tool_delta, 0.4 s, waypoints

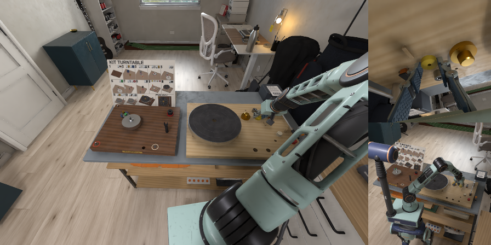R 451 591 586, 8 87 49, -99 0 16, 36. Base. Camera 641, 0 74 67, 100 0 0

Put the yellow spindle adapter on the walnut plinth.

R476509459500500499490
